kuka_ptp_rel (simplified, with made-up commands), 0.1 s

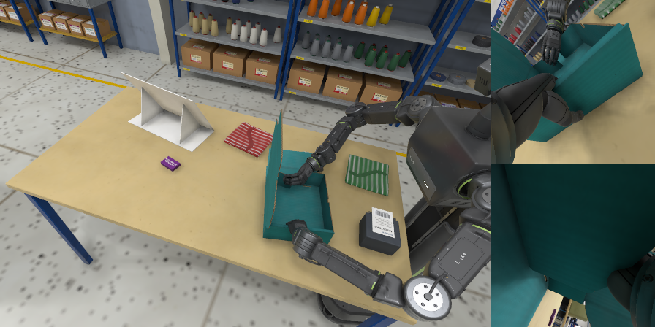R joints 32 49 -65 112 2 -27 -16, 529 -115 45, 85 -9 -52, 11 99 0, 0, tips 9 33 103, 18 44 106, 3 43 105, -11 43 101, -25 42 93. L joints 57 44 -73 83 108 -58 -69, 505 136 34, 0 -12 -99, 1 99 -12, 17, tips 13 -24 104, 17 -54 105, 3 -54 105, -10 -55 102, -24 -57 92. Torso joints 721. Base. Camera 732 633 906, -2 -70 -72, -100 -4 7

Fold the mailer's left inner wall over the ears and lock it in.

L: PTP_REL {A1 -0.14, A2 -0.13, A3 0.01, A4 -0.25, A5 -0.01, A6 0.05, A7 -0.20}
L: GRIP(16.7)
